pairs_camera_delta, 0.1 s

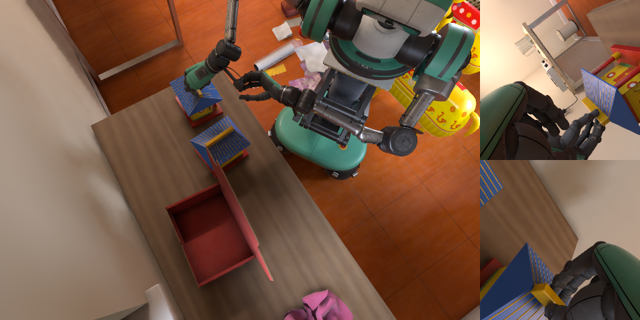R -156 -257 1121, -22 8 97, -83 51 -23, 7, tips 15 34 125, 22 56 126, 5 56 126, -12 51 122, -27 51 109. L 8 -231 1053, -98 18 10, 11 86 -50, 21, tips 15 -29 124, 21 -65 126, 4 -65 125, -13 -65 122, -28 -67 109. Base. Camera 1135, 0 -34 -94

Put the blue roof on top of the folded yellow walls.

R: position x=+0 y=+1 z=+3 grip=-7 thumb thumb_x=+2 thumb_y=+17 thumb_z=-5 index index_x=-1 index_y=-11 index_z=-5 middle middle_x=+0 middle_y=-4 middle_z=-2 ring ring_x=+0 ring_y=-1 ring_z=-1 little little_x=+0 little_y=+0 little_z=+0 | L: position x=+0 y=+0 z=+0 grip=-1 thumb thumb_x=+0 thumb_y=+0 thumb_z=+0 ring ring_x=+0 ring_y=+0 ring_z=+0 little little_x=+0 little_y=+0 little_z=+0 | base forward=+0 left=+0 turn_left=+0.0
